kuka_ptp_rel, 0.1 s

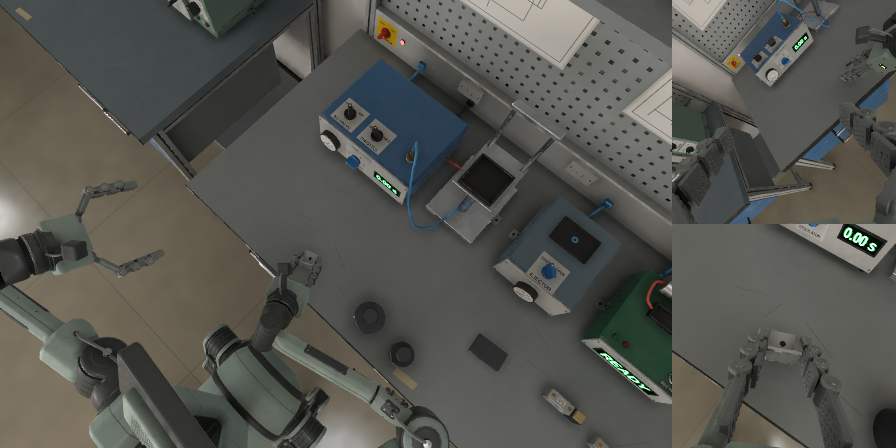R joints 93 19 -85 123 -132 86 81, 516 95 67, 68 30 -67, 40 -92 0, 35. L joints 48 102 23 130 -64 89 11, 350 299 346, 81 -14 -57, -41 -83 -37, 116. Torso joints 231. Camera 416 -110 1061, 21 21 -96, 69 -73 -1

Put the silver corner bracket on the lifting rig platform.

R: PTP_REL {A1 1.78, A2 0.13, A3 2.36, A4 -1.29, A5 3.09, A6 0.99, A7 -1.50}
R: GRIP(0.0)
L: PTP_REL {A1 -0.04, A2 0.04, A3 0.00, A4 0.00, A5 0.00, A6 -0.05, A7 -0.01}
